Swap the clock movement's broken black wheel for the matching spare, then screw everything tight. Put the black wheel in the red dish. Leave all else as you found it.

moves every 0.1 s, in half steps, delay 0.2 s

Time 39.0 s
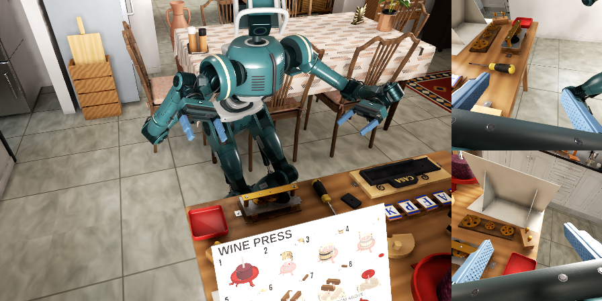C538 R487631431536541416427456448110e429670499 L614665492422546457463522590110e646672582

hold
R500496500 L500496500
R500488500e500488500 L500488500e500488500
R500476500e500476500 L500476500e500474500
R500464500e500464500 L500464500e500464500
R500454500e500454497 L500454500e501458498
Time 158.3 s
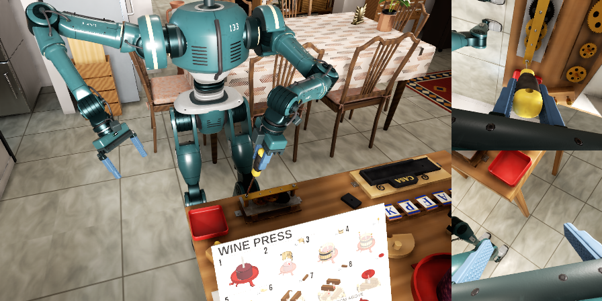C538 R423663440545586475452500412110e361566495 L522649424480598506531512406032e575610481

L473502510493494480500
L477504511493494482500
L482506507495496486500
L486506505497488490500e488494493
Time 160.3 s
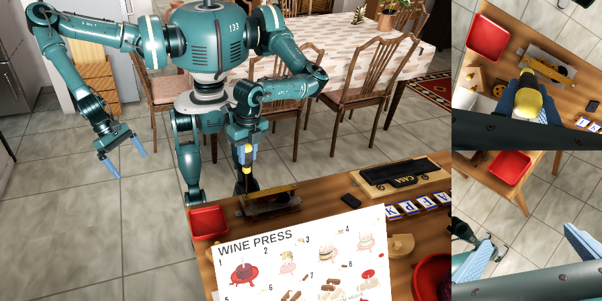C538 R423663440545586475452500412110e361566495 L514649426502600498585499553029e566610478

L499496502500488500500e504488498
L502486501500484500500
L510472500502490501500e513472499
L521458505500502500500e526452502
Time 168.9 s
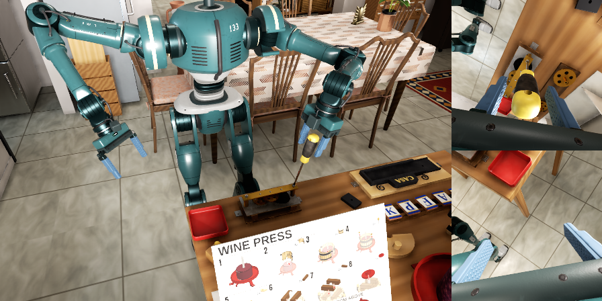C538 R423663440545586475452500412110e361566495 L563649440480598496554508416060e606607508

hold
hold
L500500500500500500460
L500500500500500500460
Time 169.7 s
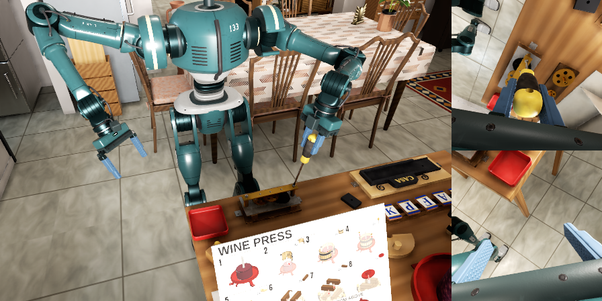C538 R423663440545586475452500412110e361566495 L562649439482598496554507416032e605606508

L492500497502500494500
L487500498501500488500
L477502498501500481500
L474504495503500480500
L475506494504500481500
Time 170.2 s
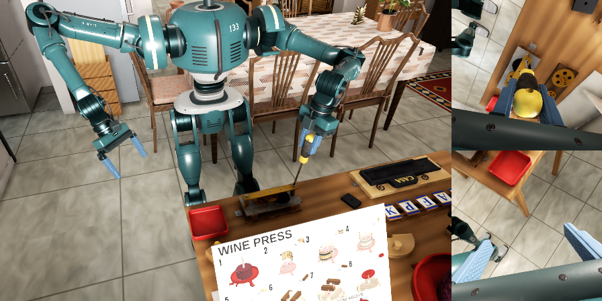C538 R423663440545586475452500412110e361566495 L560648439487599497555504416032e604606506

L482508497502500487500
L491508498500500493500
hold
hold
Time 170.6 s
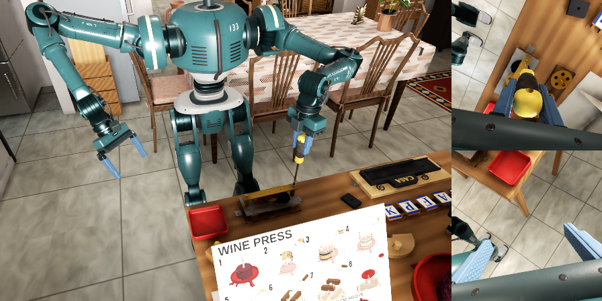C538 R423663440545586475452500412110e361566495 L555648438500600499555499416032e599604499

L500508500500512500500
L500508500500524500500e503494502
L500508500500536500500
L500508500500546500500
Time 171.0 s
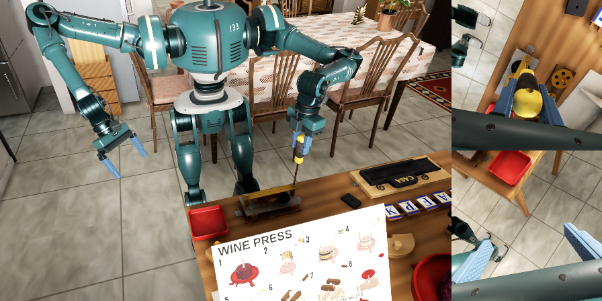C538 R423663440545586475452500412110e361566495 L555648438500600499548499412032e599604499

L500508500500566500500
L500508500500584500500
L502508501500594500500
L502508501500596500500
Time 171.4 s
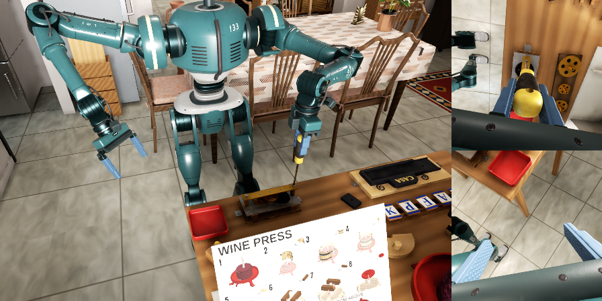C538 R423663440545586475452500412110e361566495 L555648438500600499513499401032e599603499

L502508501500594500500
L502508501500594500500e503494502
L502508501500596500500e503492502
L500508500501596498500e502494501
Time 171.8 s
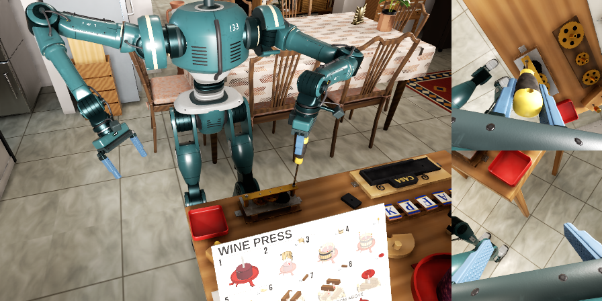C538 R423663440545586475452500412110e361566495 L555648438499600499448498414032e599603499

L500510500501596498500e500498500
L500510500501594498500e500500500
L503510502500596500500e502498501
L503510502500588500500
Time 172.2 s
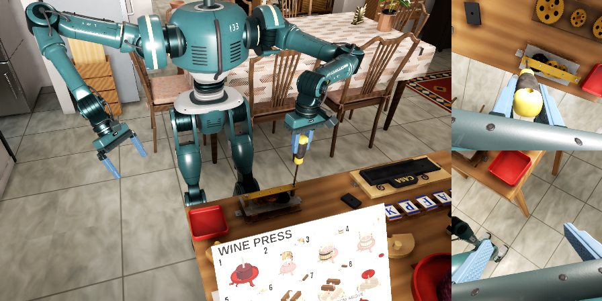C538 R423663440545586475452500412110e361566495 L555648438500600499406499466032e599601499

L502510501501556498500
L502510501501524498500
hold
hold
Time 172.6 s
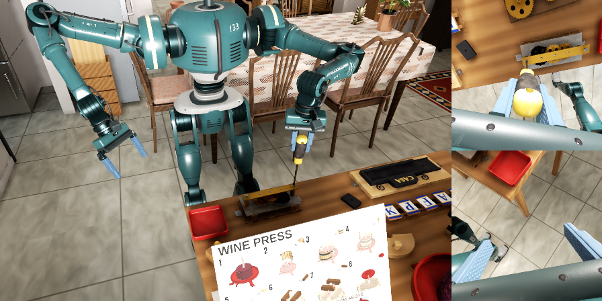C538 R423663440545586475452500412110e361566495 L555648438500600499401500516032e600600499

L503508500503484500500
L503508500503464500500
L503508500503432500500
L499508502501406498500
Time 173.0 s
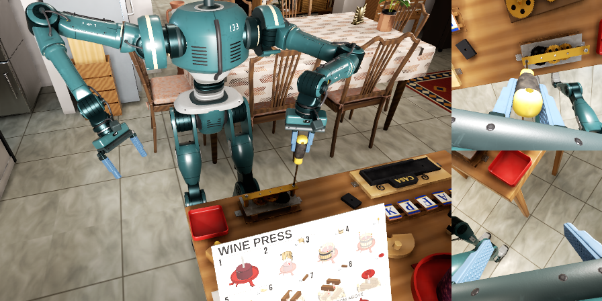C538 R423663440545586475452500412110e361566495 L555648438499600499400499505032e599600499

L502508504500390500500
L500508503500388500500e504504505
L502508501502388501500
L502508501502390501500
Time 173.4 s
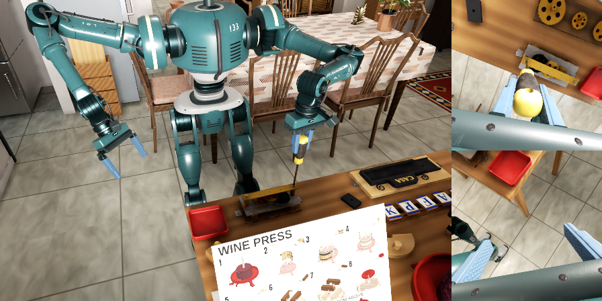C538 R423663440545586475452500412110e361566495 L555648438499600498416499445032e599602499

L502508501502388501500
L500508500502390501500
L500508500502406501500
L500508500502422501500e500502500
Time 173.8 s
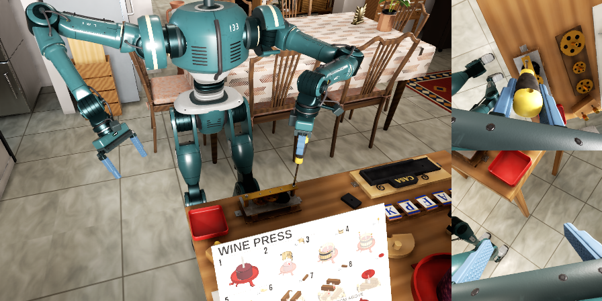C538 R423663440545586475452500412110e361566495 L555648438499600498481498402032e600602499

L501508498502428501500
L499508502500430500500
L500508500500432500500
L500508500500432500500
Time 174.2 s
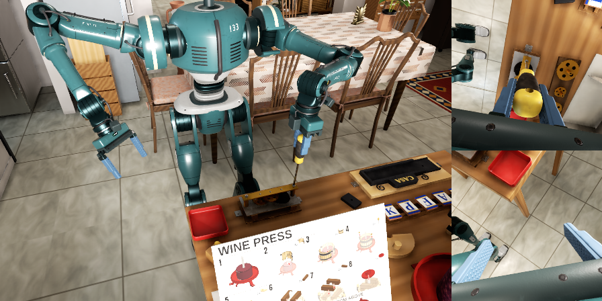C538 R423663440545586475452500412110e361566495 L555648438500600499542499409032e599603499

L503508500500432503500
L498508499500432500500
L500508500500430500500
L500508500500430500500
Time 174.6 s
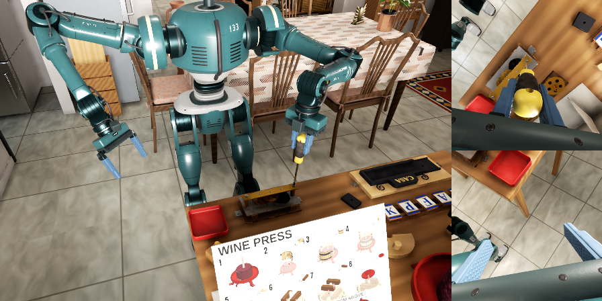C538 R423663440545586475452500412110e361566495 L555648438500600499576499435032e599604499

L502508501499420502500e502504504
L502508501499408502500
L498508499500404500500
L502508497502404501500
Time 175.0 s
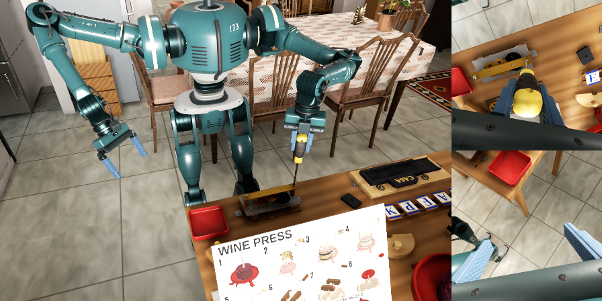C538 R423663440545586475452500412110e361566495 L555648438500600498599500484032e599605499

L500508497500404500500
L503508500499406502500
L501508498500424500500e500506503
L501508498500448500500e504502505
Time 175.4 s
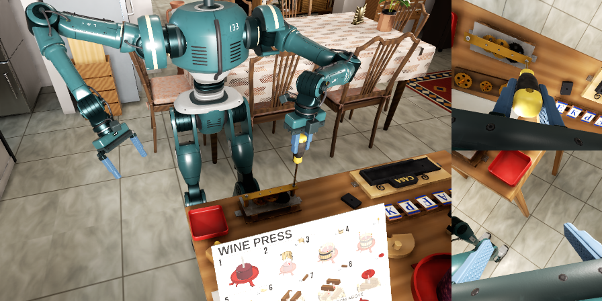C538 R423663440545586475452500412110e361566495 L555648438501600499586500550032e598607498

L500508500498474499500
hold
L502508501
hold
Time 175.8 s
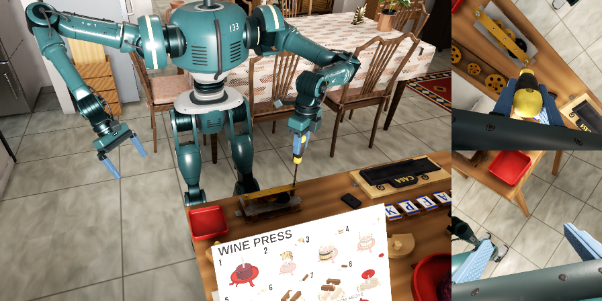C538 R423663440545586475452500412110e361566495 L555648438501600499567500575032e598607498

L501506498500498500500
L503500500500494500500
L501490498500490500500
L492474497
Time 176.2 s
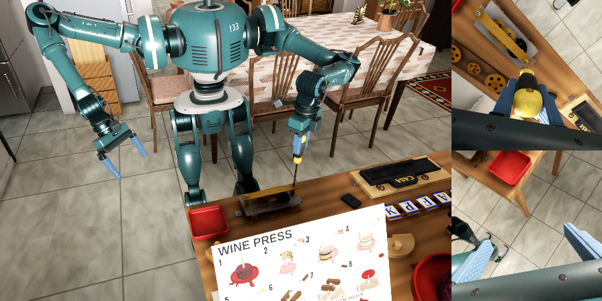C538 R423663440545586475452500412110e361566495 L555648438500600499565500576032e598607498

L476464495498504499500e492474484
L451474486500516500500e478466469
L425490480500524500500e459478455
L410498474500528500500e445492450
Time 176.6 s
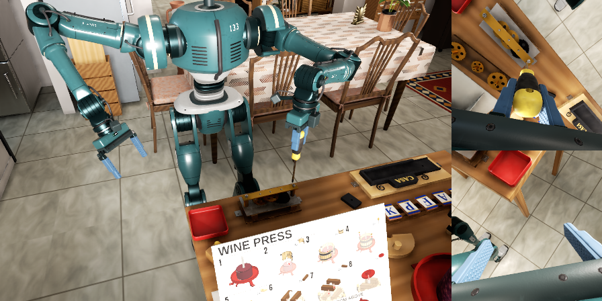C538 R423663440545586475452500412110e361566495 L552643437501600499565501576032e597605496

L407500474500528500500e436496448
L407498474500528500500e432492450
L410500474500528500500
L422500478499524502500
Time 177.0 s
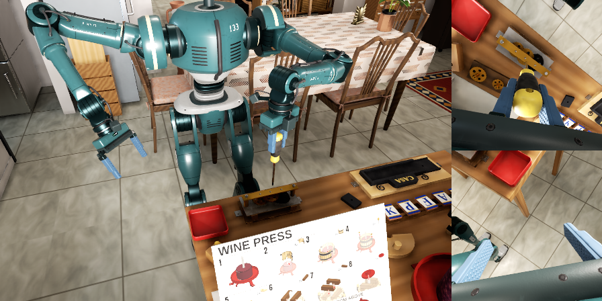C538 R423663440545586475452500412110e361566495 L534642432501600499579500562032e586602486

L433500483499522502500
L449504488498516499500
L466508492498510499500
L485506497
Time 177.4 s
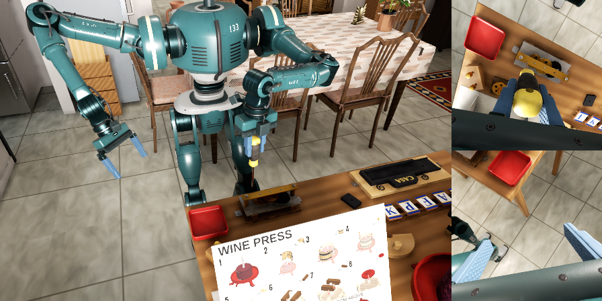C538 R423663440545586475452500412110e361566495 L518642428500600499588500547032e573601479

hold
hold
hold
L498506499
